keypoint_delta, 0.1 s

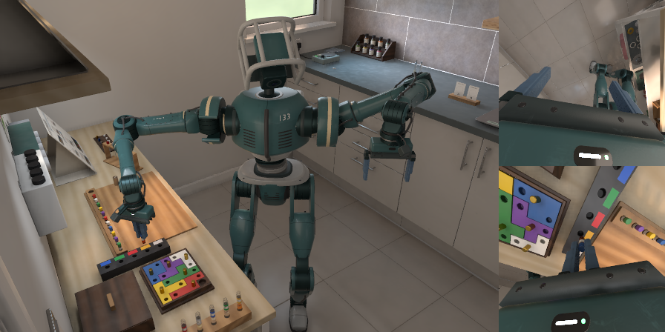R -417 901 1082, 0 100 0, -95 0 31, 12. L 383 658 1020, 0 100 0, -99 0 14, 110. Base. Camera 1013, -2 51 86, 100 4 0

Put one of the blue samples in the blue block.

R537507457495500501504500498 L500500500 B500500500
